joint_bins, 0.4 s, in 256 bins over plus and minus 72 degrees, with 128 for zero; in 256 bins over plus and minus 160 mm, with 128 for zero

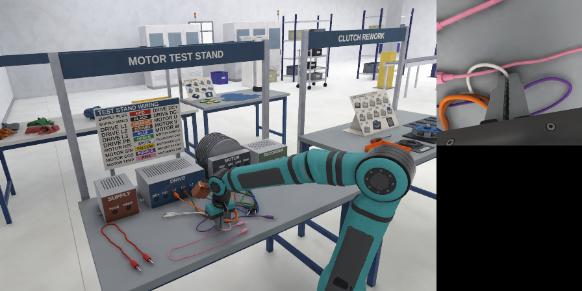R joints -21 -17 129 -5 57 24, 478 146 15, 20 0 -98, 0 100 0, 3. Base. Camera -438 643 735, 82 -46 -33, -51 -86 -5

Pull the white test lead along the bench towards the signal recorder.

128 125 127 127 132 128 10 128 128 128
